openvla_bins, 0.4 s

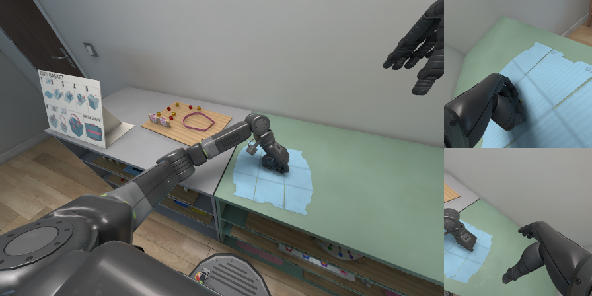R 317 -130 255, 2 69 73, 37 -68 63, 96, tips 15 -12 123, 21 106 124, 4 106 125, -13 107 122, -28 104 102. L 210 92 611, 2 68 73, -90 -31 32, 8, tips 17 -30 106, 18 -64 108, 6 -43 74, -10 -41 65, -22 -39 58. Base. Head 22 44. Camera 509, -2 -69 -73

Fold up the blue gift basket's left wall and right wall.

128 128 128 128 128 128 255 128 128 128 128 128 128 128 128 128 128 128 128 128 128 128 118 106 111 128 128 128 22 128 128 128 128 128 128 128 128 128 128 128 128 129 128 129 128 128 128 128 128
